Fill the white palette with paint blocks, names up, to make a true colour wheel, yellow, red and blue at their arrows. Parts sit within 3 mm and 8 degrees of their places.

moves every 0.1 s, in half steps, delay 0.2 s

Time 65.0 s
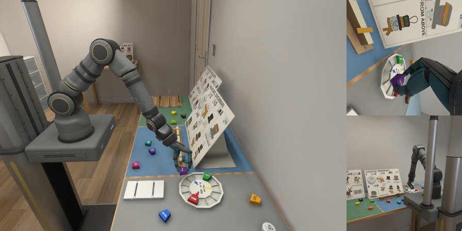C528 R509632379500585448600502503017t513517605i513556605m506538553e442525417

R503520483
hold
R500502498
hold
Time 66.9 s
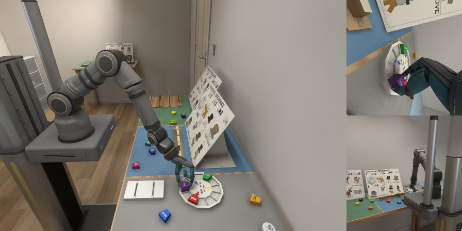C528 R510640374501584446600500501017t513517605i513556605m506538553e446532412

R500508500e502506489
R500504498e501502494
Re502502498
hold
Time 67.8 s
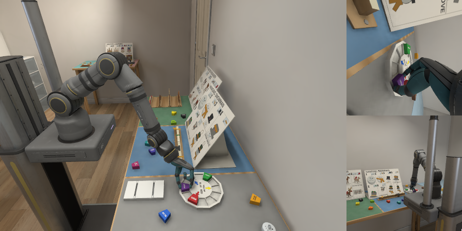C528 R510642374501584446600500502018t513517605i513557606m506538553e447533411

Rt500498500i500502500
Rt500497500i500502500
Rt500493500i500510500m500499504
Rt500488500i500514500m500500505
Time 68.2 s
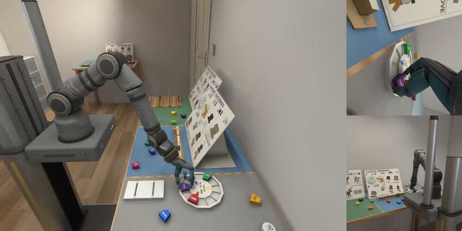C528 R510642374501584446600500502022t513514605i512559606m506538553e447533411

Rt500492500m500500505
R500484498m500500505
R500464498i500502499m500500504
R502440488502492512500m500499504
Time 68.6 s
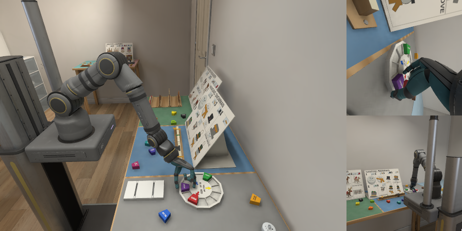C528 R510641374501584446600500502037t513505605i512572606m506537558e447533411

R504426473505480528500t500501500
R496424452511470541500t500501500
R479432435518462546500
R454454420527460542500e454480402
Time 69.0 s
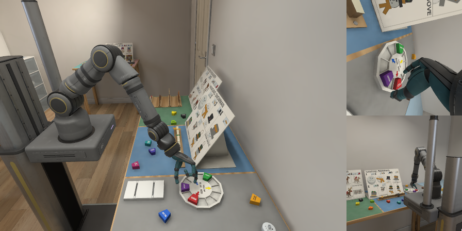C528 R510630370496585448599512512037t513505605i512573605m506536562e441526411

R438476417535458531500
R427498423543456513500
R426514429546456496500
R433522438542460483500
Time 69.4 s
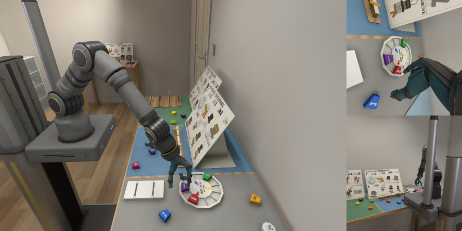C528 R500625357489592462588527539037t513506605i512573605m506536562e432524392

R443528449537464476500
R460528464529472477500
R476526476519480483500
R490520487511488490500
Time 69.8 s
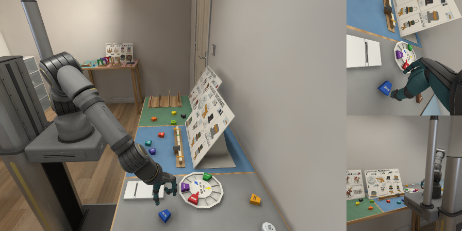C528 R490630349505598483578507562037t513506605i512573605m506536562e420531372

hold
R500504498502498498500
R500500500
hold
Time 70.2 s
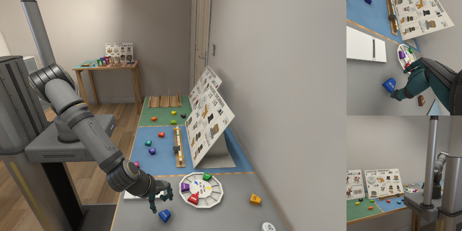C528 R489632347511599488575500566037t513506605i512573605m506536562e418535368

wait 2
R502514502500502502500t500502500i500495500
R506528501500504502500t500504500i500494501
R508540499i500494500
R508544497t500503500i500495500
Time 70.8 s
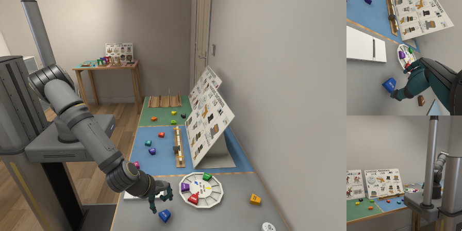C528 R489634347510599488575500566035t513506605i512570605m506536562e419536368

R506542497500502500500t500503500i500495500
R504534497t500504500i500495500
R504524497t500504500i500495500
R502514498t499504500i500494500
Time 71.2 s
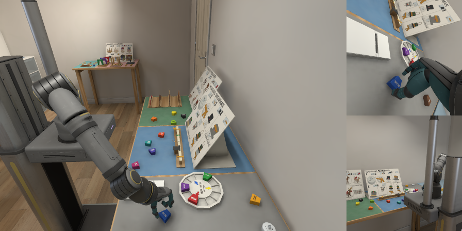C528 R490641347510599488576500565027t513510605i512564605m506536562e420542365

R502508500t499505500i500495500
Rt500505500i500494500
Rt500505500i500494500
Rt500502499i500497499
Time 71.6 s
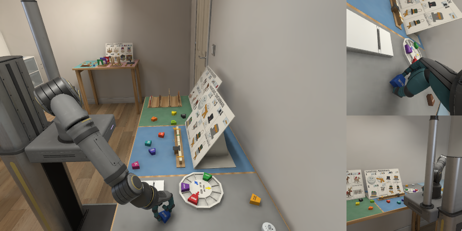C528 R490644346510599488576500565019t512515605i513558605m506536562e421543365

Rt500508499i501493498m500500499
R500496500t501513497i502488496m500500497
R500478500500504500500t501515497i502487496
R504456501498512500500t501515497i502486496m500500497
R516442510494532501500m500500497
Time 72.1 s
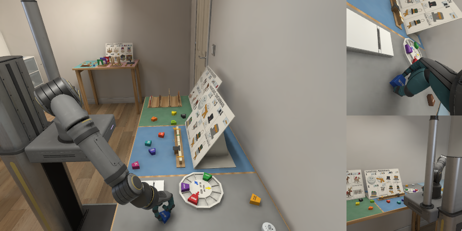C528 R490643346510599488576500565017t512517604i513556605m506536560e420543365

R532440519490552502500
R546448535488570502500m500500497
R558456547486578500500
R564468558487584496500
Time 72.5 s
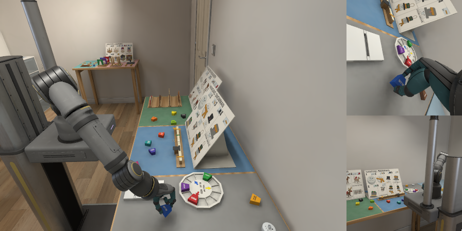C528 R494634348506598483588503547016t512517605i512555605m506536557e421532372

R568476566489584492500m500500498
R566484570490584487500e564482593
R563488573491584485500e563496587
R555494576498584486500m500501499e556512572
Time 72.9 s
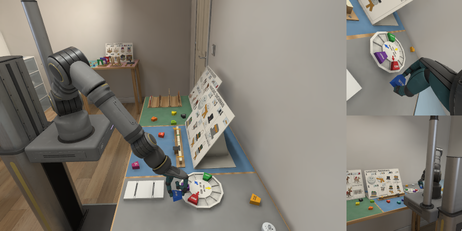C528 R505629358497597475600502498016t512517605i512555605m506536555e430525387

R549500579502584488500
R540512583509584490500
R532522584513582494500
R519532576516574497500
